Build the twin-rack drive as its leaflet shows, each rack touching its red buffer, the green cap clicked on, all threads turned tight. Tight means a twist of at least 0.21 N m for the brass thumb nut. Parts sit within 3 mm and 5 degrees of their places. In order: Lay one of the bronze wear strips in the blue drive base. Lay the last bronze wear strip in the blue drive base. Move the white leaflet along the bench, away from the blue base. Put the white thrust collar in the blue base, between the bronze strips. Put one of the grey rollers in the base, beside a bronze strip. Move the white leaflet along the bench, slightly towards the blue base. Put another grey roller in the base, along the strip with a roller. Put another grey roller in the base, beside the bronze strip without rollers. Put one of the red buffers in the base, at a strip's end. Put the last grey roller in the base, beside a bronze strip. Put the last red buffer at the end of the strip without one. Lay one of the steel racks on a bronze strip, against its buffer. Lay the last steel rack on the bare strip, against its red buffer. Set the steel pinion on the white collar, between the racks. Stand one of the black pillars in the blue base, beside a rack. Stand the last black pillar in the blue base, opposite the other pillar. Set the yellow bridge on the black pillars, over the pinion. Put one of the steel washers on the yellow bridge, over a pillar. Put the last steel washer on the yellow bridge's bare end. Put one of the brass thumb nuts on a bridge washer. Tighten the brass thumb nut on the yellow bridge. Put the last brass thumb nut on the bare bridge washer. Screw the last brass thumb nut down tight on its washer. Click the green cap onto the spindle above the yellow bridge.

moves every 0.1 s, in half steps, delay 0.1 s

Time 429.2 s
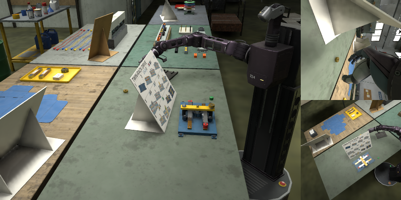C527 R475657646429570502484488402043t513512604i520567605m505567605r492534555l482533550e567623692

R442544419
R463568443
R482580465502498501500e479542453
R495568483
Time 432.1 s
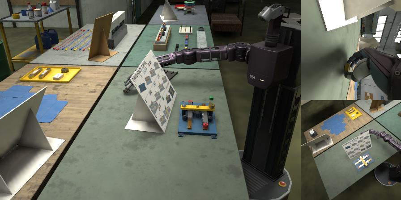C527 R458680631429570501486488402020t512522604i520556605m505554605r492534552l482533548e555640662

R509480505t504524491r500500498l500500498
R522482517
R536490528r500500498l500501498
R546494539
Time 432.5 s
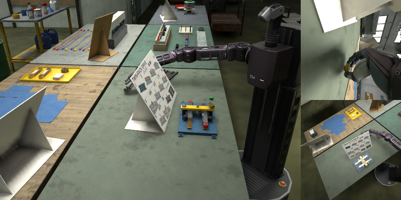C527 R461678633429570501486488402020t512522604i520555605m505554605r492533550l482533546e558637673

R546496539
R541498532r500501499l500501498
R534498524
R520498513
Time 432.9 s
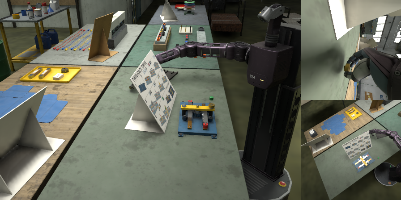C527 R468678640429570501486488402020t512522604i520555605m505554605r492534549l482534544e562635683

Rr499501499
R504498498
hold
hold
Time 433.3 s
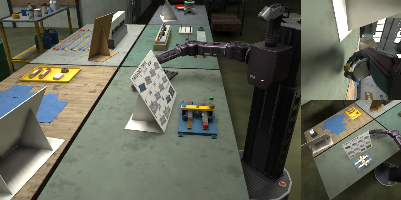C527 R470678641429570501486488402020t512522604i520555605m505554605r491535547l482535543e564634687

R504500498495500503500
R504504498491500505500t503519494i498489497m499490496r500501500
R504510501491500505500t501507499i499496499m500496499
R503510500t500499500i500501500m500501500r500499500
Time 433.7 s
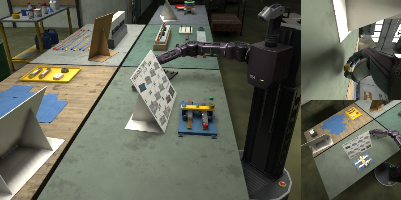C527 R470678641427569498487484402020t512522604i520556605m505554605r491536547l482535543e564637688

R503508500t500497500i500503500m501504500r500499500
R504502498t500496500i500505500m500506500
Rt500489500i500511500m500512500r500499503l500499503
Rt500492500i500508500
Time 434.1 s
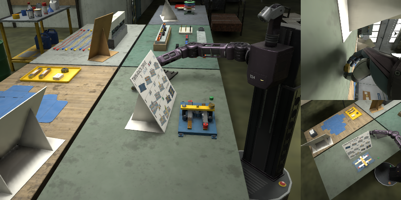C527 R470680641427568497487482402029t512518604i520560606m506559606r492535548l482535543e564637688

Rr500501504l500498505
Rr500500504l500500503
R508492499l500500502
R516486500r500499503l501500501
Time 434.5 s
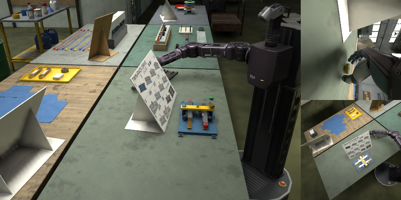C527 R470680641427568497487482402043t512511604i520567605m505568605r492534553l481534548e565637688

R524476499r500500502l500500501
R531472499l500500501
R528474499l500500501
R523482500
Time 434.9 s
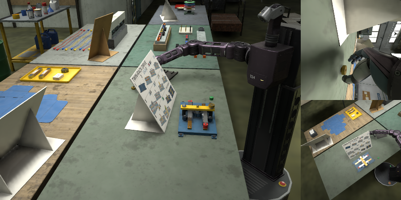C527 R475676642427568498487482402044t512511604i520567605m505568605r492534555l482533549e567633693

R514490498
hold
hold
hold
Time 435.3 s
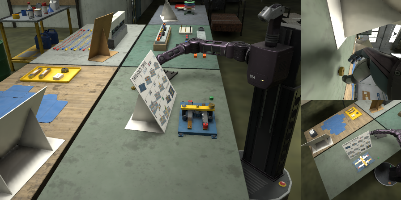C527 R477674642427568497487482402044t512511604i520567605m505568605r492534555l482533549e568633695

R501484498
R501466498
R503440500
R503422500498502499500
R501424508498506493500
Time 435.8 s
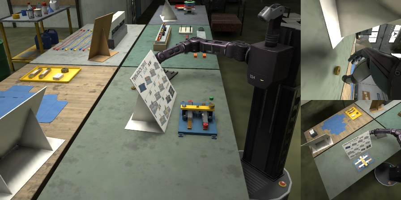C527 R477666642427568497487482403044t512511604i520567605m505568605r492534555l482533549e569629695

R498440522498512486500
R492464539497520475500
R487482549494528465500
R483494545488536457500
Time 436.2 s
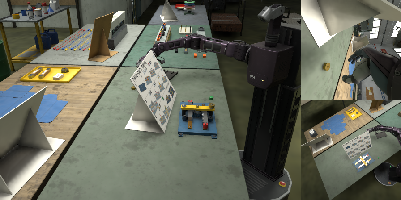C527 R476657646434575502478482404044t512511604i520567605m505568605r492534555l482533549e569626695

R480494532483542454500
R480494510479544453500
R481496488478544454500e463476427
R482496465475542460500
